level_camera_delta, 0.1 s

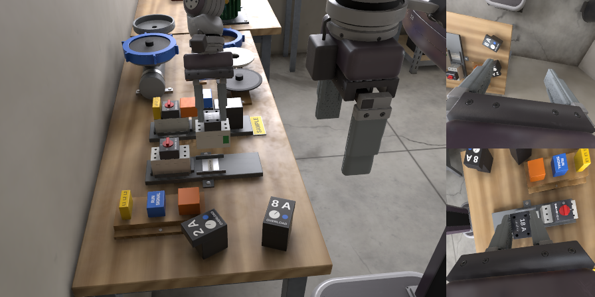R -34 456 685, 5 84 -54, -100 0 -8, 34. L 127 275 371, 0 100 0, 8 0 -100, 94. Base. Camera 590, -2 62 78, 100 3 0

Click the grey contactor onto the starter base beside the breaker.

R501525500500500500490 L500500500 B500500500
